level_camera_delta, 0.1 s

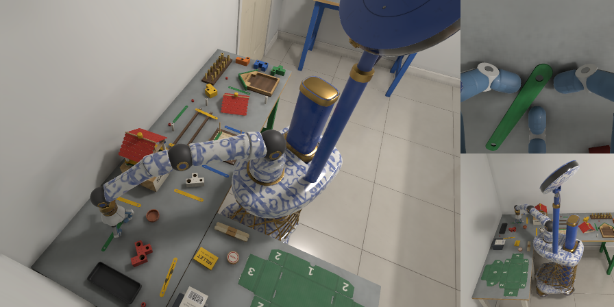R -437 1184 490, 0 100 -1, 93 0 -36, 35, tips 0 -26 133, 22 13 132, -22 13 133. Base. Camera 1183, 2 80 60, 100 -3 0

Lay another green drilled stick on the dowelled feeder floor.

R500502500500500500494t500505500i496498500m504498500 B500500500
